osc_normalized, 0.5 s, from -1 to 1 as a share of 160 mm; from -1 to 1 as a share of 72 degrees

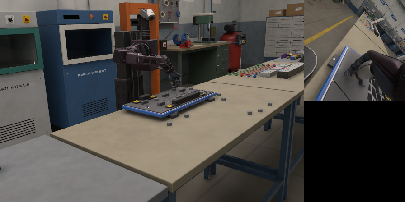R 352 -208 72, 0 0 -100, 41 91 0, 0, tips 13 34 105, 20 42 105, 5 43 105, -8 34 55, -17 33 50. Base. Camera 1048 -1898 468, -44 86 -26, 89 45 -3

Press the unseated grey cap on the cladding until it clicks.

[-0.008, 0.003, -0.097, 0.000, 0.000, 0.000, 1.00, 0.007, 0.043, -0.010, -0.001, -0.024, -0.010, -0.004, -0.025, -0.005, 0.000, -0.001, -0.020, -0.002, 0.000, -0.022, -0.001, -0.001, -0.001]
